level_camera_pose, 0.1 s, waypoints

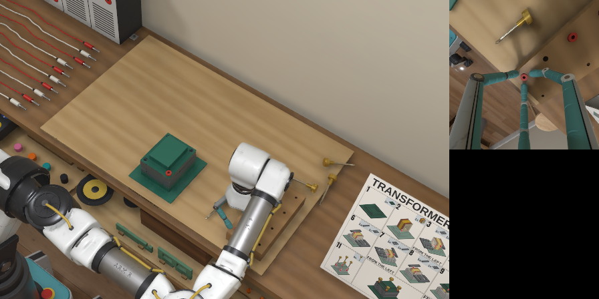R 127 1479 843, 0 100 0, 95 0 -30, 26, tips 0 -19 200, 17 9 199, -17 10 199. Base. Camera 2343, 5 80 59, 100 -6 0
R532870461500600500595500470026t500500500i500500500m500500500 B500500500

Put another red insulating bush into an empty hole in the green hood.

R532870461500600500595500470010t500510500i493496500m507496500
